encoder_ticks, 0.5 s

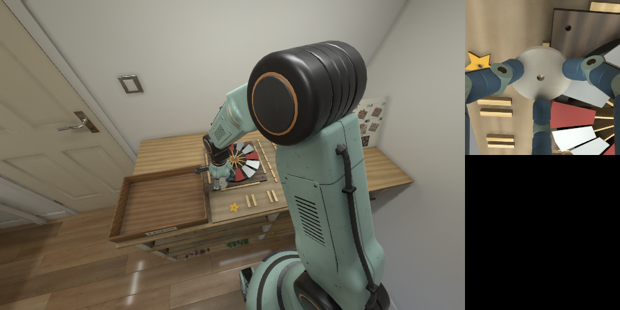R joints -22 27 115 -3 34 50, 408 169 948, 0 0 -100, 90 -44 0, 40, tips 0 -27 146, 25 14 146, -25 14 147. Torso joints 313. Base. Head -12 50. Camera 44 194 1562, 63 -13 -77, -21 -98 0
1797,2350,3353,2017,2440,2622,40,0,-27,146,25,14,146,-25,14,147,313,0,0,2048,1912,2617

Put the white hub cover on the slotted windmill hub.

1923,2453,3140,2030,2545,2390,26,0,-18,143,12,7,140,-11,7,141,313,0,0,2048,1912,2617
